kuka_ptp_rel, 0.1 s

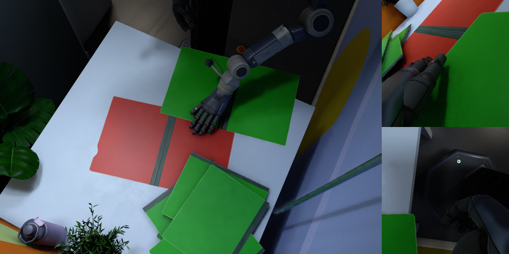R joints 91 -63 41 126 51 -91 37, 58 -165 815, 82 24 -53, -50 -16 -85, 59, tips 15 10 124, 21 84 125, 4 84 125, -12 85 122, -27 86 109. L joints -6 46 -94 65 17 -32 45, 398 -199 720, 7 -11 -99, -55 83 -13, 32, tips 56 -104 75, 27 -145 95, 4 -157 98, -18 -146 96, -40 -123 85. Torso joints 591. Camera 889 -438 2089, -32 11 -94, 32 95 0

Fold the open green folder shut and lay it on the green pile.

R: GRIP(59.4)
L: PTP_REL {A1 -2.70, A2 0.21, A3 1.67, A4 -2.17, A5 0.34, A6 -0.05, A7 0.89}
L: GRIP(29.8)
L: SET_middle({middle_x -0.1, middle_y -1.2, middle_z -1.4})
